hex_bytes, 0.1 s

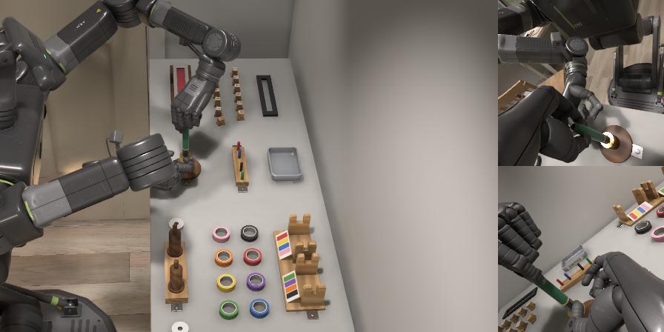R -88 1266 1392, 43 26 86, 89 0 -45, 15, tips 17 26 106, 18 68 108, 6 44 74, -10 40 66, -21 39 60. L -78 1200 1424, 0 100 0, 64 0 77, 1, tips 14 -35 123, 16 -58 125, 7 -45 63, -10 -42 57, -21 -41 52. Base. Camera 1343, 4 68 73, 100 -6 0

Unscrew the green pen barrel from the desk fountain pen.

800800800800800800DA58008008008008008008008008008008008008008008008038058027F67FC599FFF8008008008008008008008008008008008007FC7F47F2800800800
